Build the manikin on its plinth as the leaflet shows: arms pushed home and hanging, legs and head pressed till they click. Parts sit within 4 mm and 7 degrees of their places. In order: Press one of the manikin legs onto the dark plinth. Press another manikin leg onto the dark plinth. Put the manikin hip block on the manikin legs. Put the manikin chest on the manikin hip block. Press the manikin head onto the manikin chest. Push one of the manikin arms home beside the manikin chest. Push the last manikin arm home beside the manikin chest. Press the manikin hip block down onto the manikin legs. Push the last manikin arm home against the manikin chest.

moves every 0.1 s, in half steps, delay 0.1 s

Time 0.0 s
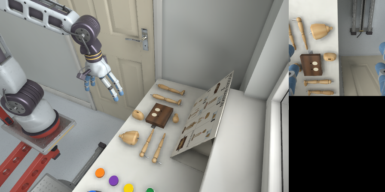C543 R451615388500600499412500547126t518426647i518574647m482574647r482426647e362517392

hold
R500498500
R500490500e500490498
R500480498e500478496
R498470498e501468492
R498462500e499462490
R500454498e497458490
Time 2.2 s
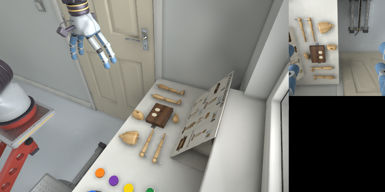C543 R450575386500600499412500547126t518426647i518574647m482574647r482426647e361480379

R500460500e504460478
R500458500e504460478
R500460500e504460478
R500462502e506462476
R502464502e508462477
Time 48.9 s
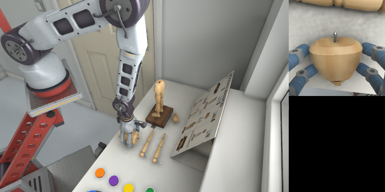C543 R471687379500600500471500404078t519451646i518545647m482539647r482460646e485530375

Rt500506501i500494500m500495500r500506500
Rt500512500i500486499m500487498r500515499
Rt500517499i500478497m500480496r500523496
Rt500515498i500477496m500477494r500524495
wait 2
R500492500m500478495
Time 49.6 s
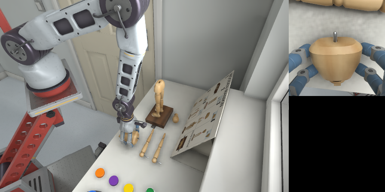C543 R471687379500600500471500404070t519456647i518542647m482536646r482462646e486530375

R503482501
R506472504499504494500
R510464506496508487500
R520456508491514478500
R530454512487520469500
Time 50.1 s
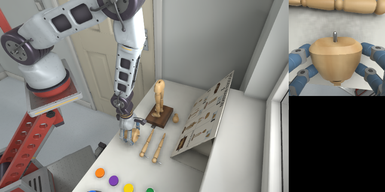C543 R472682380505600498468500405070t519456647i518542647m482536646r482462646e484525377

R541454515484526459500
R551454517483528453500
R555452517481528449500
R558450518481526445500
R555446517483524444500
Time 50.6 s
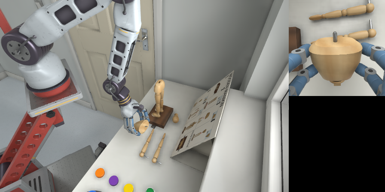C543 R485669383539590480447504415070t519456647i518542647m482536646r482462646e485520394

R550440515483522444500
R542436512482518442500
R534432510484516441500
R525424510484514441500
R520418513481510445500
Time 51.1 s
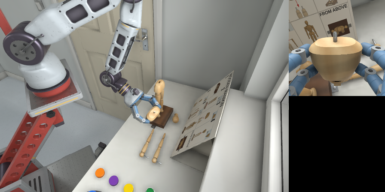C543 R499651387572555458439524425070t519456647i518542647m482536646r482462646e487527418

R518414522481504454500
R521412532479500463500
R526414547477498476500
R530418559475496490500
R526424570472494503500
